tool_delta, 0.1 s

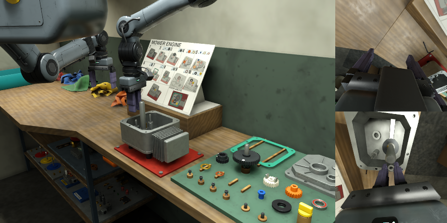R -135 352 1022, 0 100 0, -54 0 -84, 19. L -304 328 1286, 0 100 0, 94 0 -34, 94. Base. Camera 521, -1 34 94, 100 4 0

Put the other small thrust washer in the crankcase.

R500500507500500500494 L500500500 B500500500
